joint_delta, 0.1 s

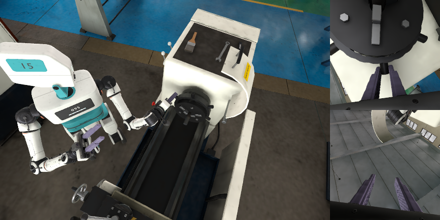R joints 45 19 -41 115 -21 14 -94, 424 69 1334, 12 75 65, -99 17 -1, 54. L joints 52 3 14 100 -98 -99 103, 359 564 1197, -38 90 -23, -19 -32 -93, 21. Torso joints 362. Camera 803 121 2081, -38 33 -87, 54 84 8

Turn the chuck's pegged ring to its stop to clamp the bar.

R500499499499500500500500 L542518498432477506400479
